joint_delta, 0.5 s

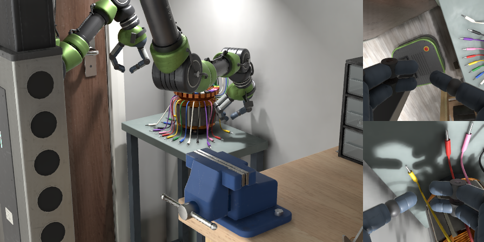R joints -25 20 70 -2 -54 -135, 589 72 55, -10 41 -90, -97 15 18, 14, tips 0 -16 129, 12 15 131, -12 15 131. L joints 16 -15 140 21 -103 145, 334 273 209, -18 8 -98, 86 -47 -19, 13, tips 0 16 130, 12 -14 131, -12 -14 131. Torso joints 665. Base. Camera -619 -1354 672, 55 77 -32, 81 -59 -1

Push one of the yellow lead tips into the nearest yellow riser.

R454546424489556223499t500501500i500500500m500500500 L500500500500500500501t500500500i500500500m500500500 B500500500
